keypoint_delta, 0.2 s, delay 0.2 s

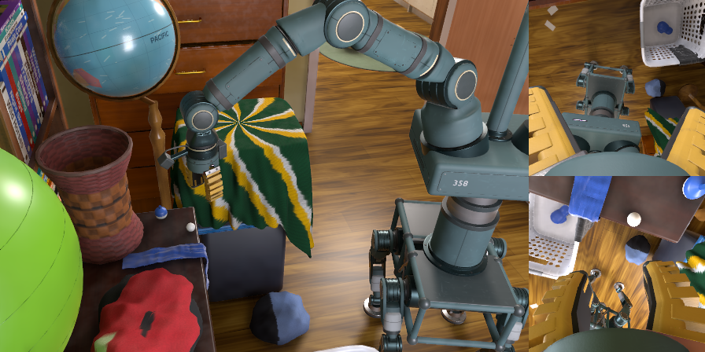R -123 655 854, 0 100 0, -65 0 76, 47. L 577 323 558, 0 100 0, -100 0 8, 87. Camera 794, 1 59 81, 100 -2 0

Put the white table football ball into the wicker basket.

R470545505497500502502500495 L500500500495500500504500500
